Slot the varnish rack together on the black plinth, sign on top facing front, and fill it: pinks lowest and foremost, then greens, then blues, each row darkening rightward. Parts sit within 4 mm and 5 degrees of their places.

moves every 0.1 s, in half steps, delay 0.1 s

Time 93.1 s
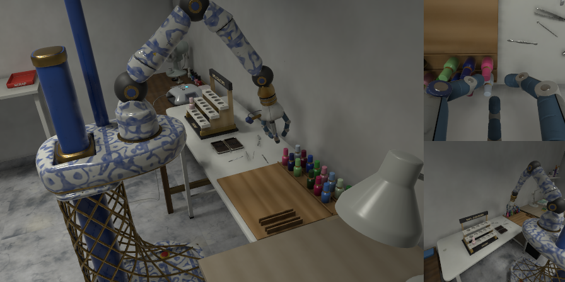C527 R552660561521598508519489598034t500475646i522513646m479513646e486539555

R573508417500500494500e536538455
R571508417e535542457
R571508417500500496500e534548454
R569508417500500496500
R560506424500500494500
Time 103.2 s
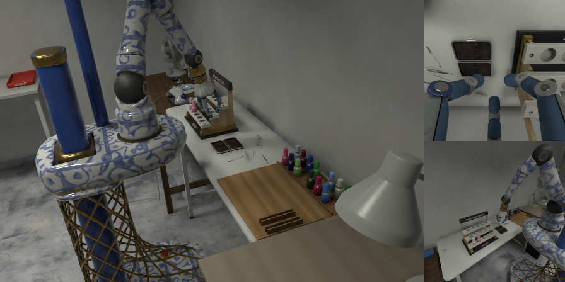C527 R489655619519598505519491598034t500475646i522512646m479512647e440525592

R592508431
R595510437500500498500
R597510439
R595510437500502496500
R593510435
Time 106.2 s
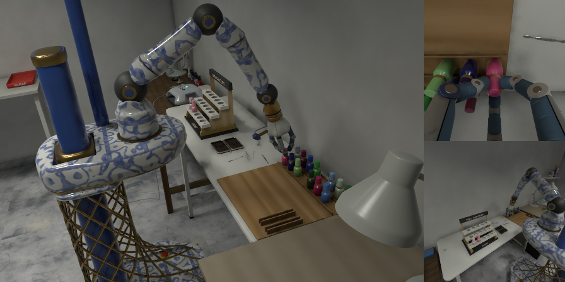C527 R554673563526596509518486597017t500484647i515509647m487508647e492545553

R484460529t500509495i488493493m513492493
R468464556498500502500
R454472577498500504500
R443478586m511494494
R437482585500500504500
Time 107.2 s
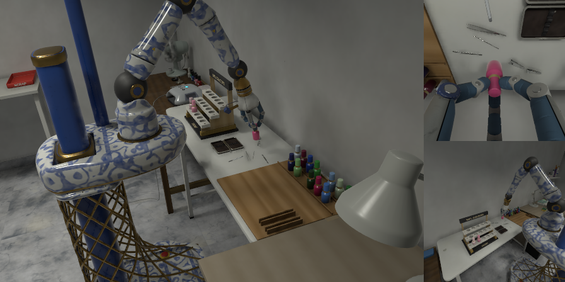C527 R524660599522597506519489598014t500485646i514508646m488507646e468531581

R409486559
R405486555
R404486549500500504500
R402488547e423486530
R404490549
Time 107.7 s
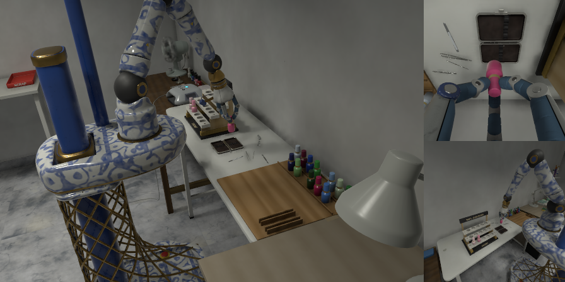C527 R499657613520598506519490598014t500485646i514508646m488507646e449526589

R407490555498498502500
R413490563
R420492572500500502500
R428494581500500502500
R437496587t500509496
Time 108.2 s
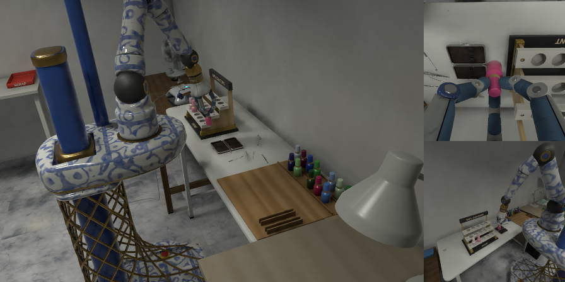C527 R477654630519598505519491598014t500485646i514508646m488507646e429526597

R447498594500500502500t500508496
R454498599
R462498601500500502500
R466500598
R473502588t500509496e479540537
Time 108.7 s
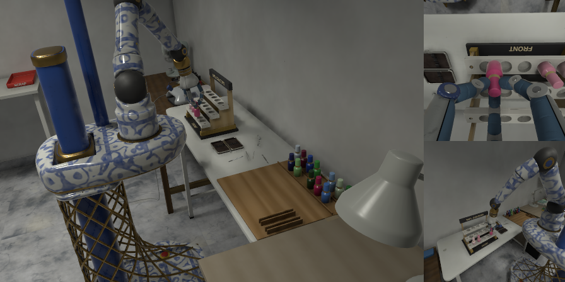C527 R465654656518598504520492598014t500485646i514508646m488507646e419535608

R482504575502498502500t500510495i487493493m513492493e487536533
R498510550t500512494i485492491m514492491
R514518525t500510495i487493492m513493493
R515514509t500511494i485492491m514492492
Rt500508496i489494494m510494495
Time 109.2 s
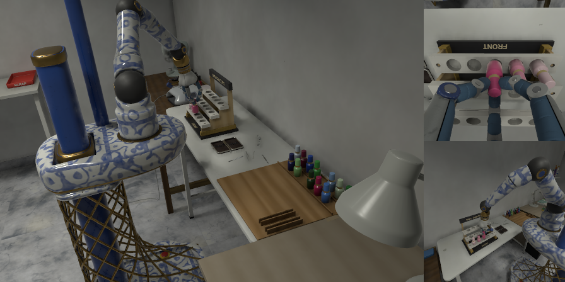C527 R464657668517598504519492598013t500485646i514508646m489507646e419543615

hold
hold
hold
hold
R502504498502500500500
R504510498504500500500
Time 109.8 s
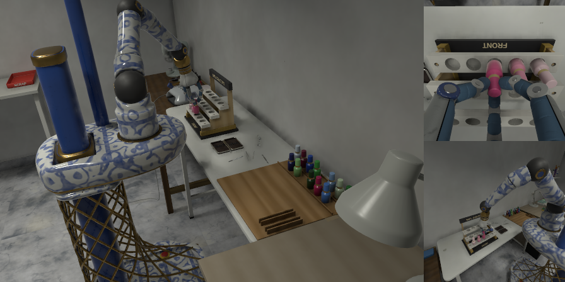C527 R464658668517598505519491598014t500485646i514508646m488507646e419542614

R504514500
R502516500
R500514500
R500512500
hold
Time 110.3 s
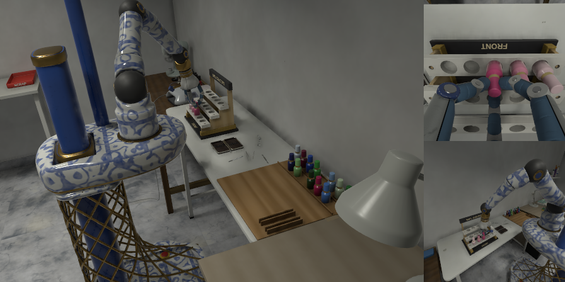C527 R465661668517598507519490598014t500485646i514508646m488507646e420544616

hold
hold
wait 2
R500504500t500504498i495497497m505497497
R500506500t500499500i499500500m501500500
R500504500i501500500m499500500
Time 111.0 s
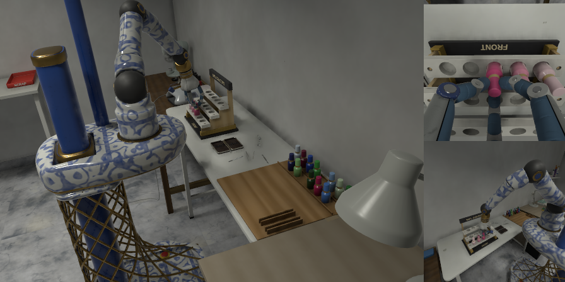C527 R465662668517598507519490598015t500484646i514508646m488507647e421545616

Rt500499500i501501500m499501500
R500502498t500498500i502501500m498501500
R500498498t500497500i502502500m498501500
R500482500t500492500i507504500m491505500
R502462498t500494500i506503500m492504500
R509440489i504502500
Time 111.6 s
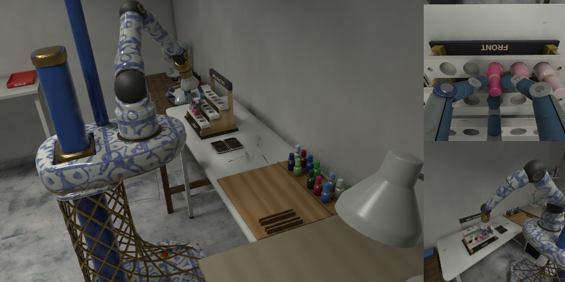C527 R465660668517598507519490598027t500478646i519511646m483510647e420542614

R520430475500500498500
R540450451m499501500
R560480428
R571500417e536474473
R569508413500502498500e538480475
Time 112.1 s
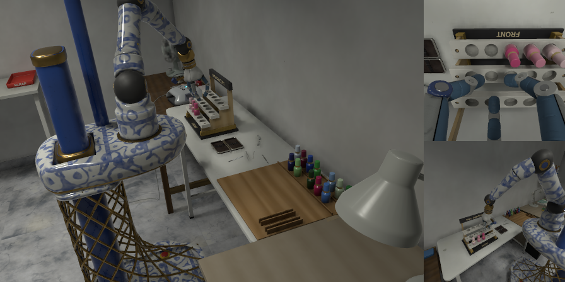C527 R475649656518598507519490598033t500476646i521512646m478512647e426532605

R567510413
R569508413500500498500
R569508413
R567508413498500498500
R565510413
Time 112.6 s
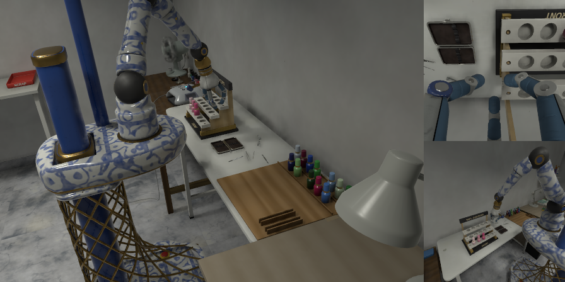C527 R494651633519598508519489598034t500476646i521512646m478513647e441527596

R565510413500500498500
R565508411
R565508411500500498500
R563508411
R563508409500500498500
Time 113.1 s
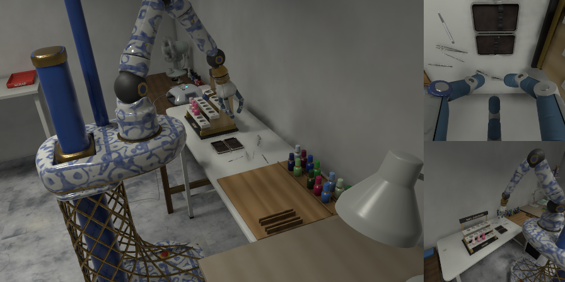C527 R511654609521598508518488598034t500476646i521512646m478513647e457526584

R561510408500502498500e552504452
R561510408
R561508408500500498500
R561508406
R559510406500500498500
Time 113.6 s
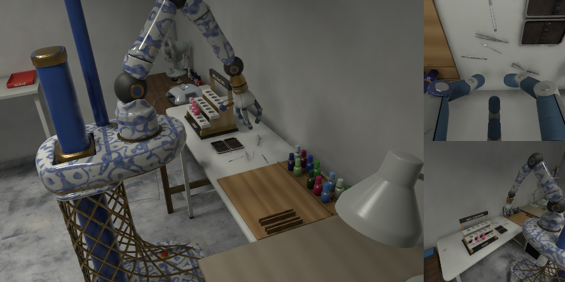C527 R528656585522597508519487597034t500476646i521512646m478513647e471528569

R559510408
R557508406500500496500
R557508406
R557508406
R555510406498502498500e532526450
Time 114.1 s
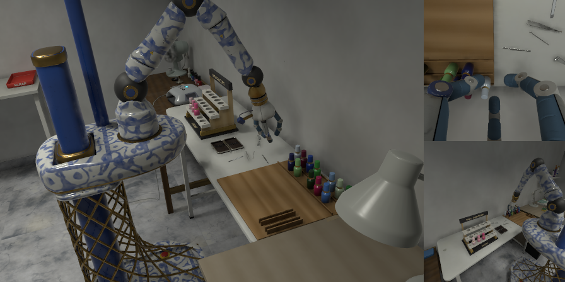C527 R544659560523597509518487597034t500476646i521512646m478513647e482533551

R553510406e530528452
R553508406500500498500e528532448
R556508404500500496500e526536446
R554510404
R551510406
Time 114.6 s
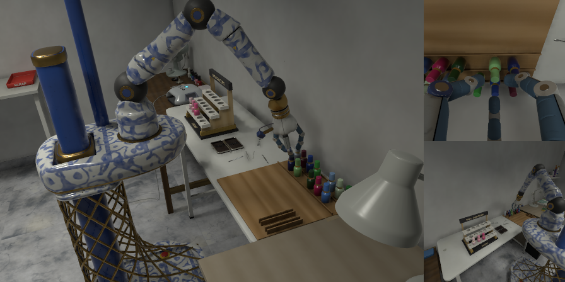C527 R559662535525597509518487597034t500476646i521512646m478513647e489543537

R549508408500500498500
R545508415
R538508429
R526516454
R514522475
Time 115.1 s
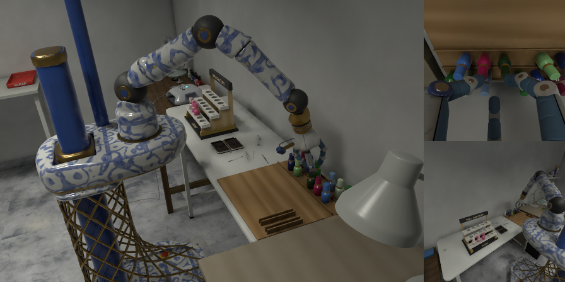C527 R571664513525596509518486597034t500476646i521512646m478513647e494554526

R505516490
hold
R498500500500500498500
hold
R500500500
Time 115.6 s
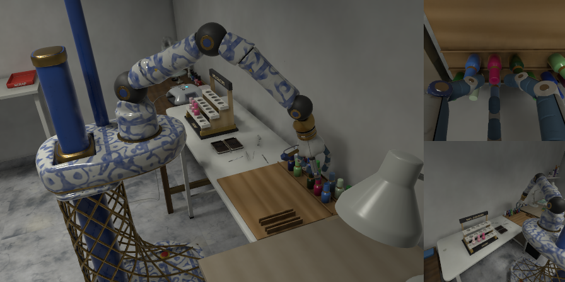C527 R572667511526596509518486597034t500476646i521512646m478513647e495556525

R502502502t500502500i498499500m503498499
R506516502t500504500i496498500m505497499
R508530505m505497500
R506534502t500504500i496498500
R502528502t500504500i496498500m504498500
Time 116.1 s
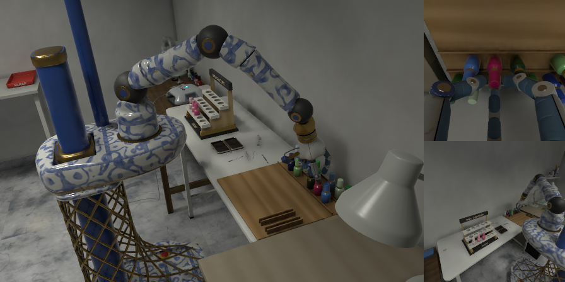C527 R573671512526596509518486597026t500479646i518510646m482510646e497560524

R500516500t500504500i496498500m504498500
Rt500504500i496498500m504498500
Rt500504500i496498500m504498500
Rt500499500i496498500m500499500
R500496500t500502499i497498498m504497498
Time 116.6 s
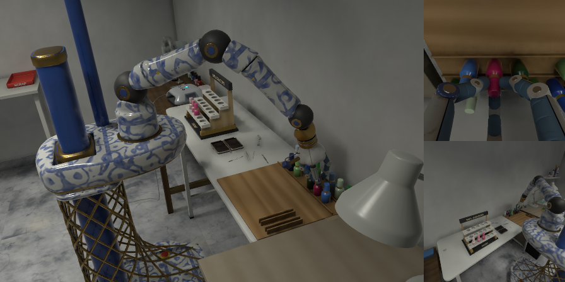C527 R573674512526596509518486597017t500484647i514508647m486509647e497561524

R500482500t500506497i492495495m510494495
R500460500t500510496i490494494m513494493
R498432502
R496412506m510494494e476444522
R488404523t500509496i489494494m510493494
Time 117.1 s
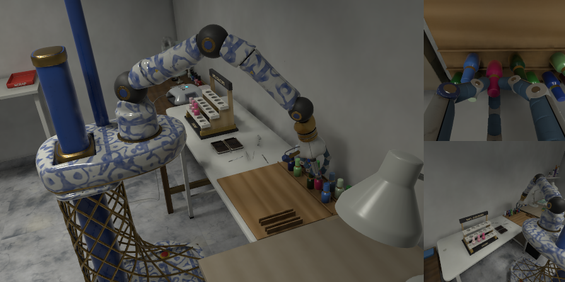C527 R573664512526596509518486597014t500484646i513507646m488507646e494552527

R479408542t500510495i487493493m512493493
R463432567500500502500t500511494i486492492m514492492
R451460587t500512494i485492491
R446484596500500504500
R446496598m514491491
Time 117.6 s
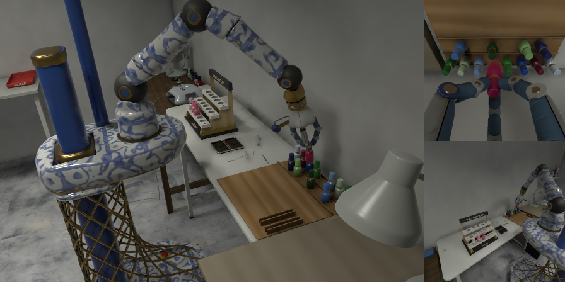C527 R564646528526596509518486597013t500485646i513507646m488507646e483536539

R444500598
R442500598500500502500
R440500598
R440500598500500504500
R440498596
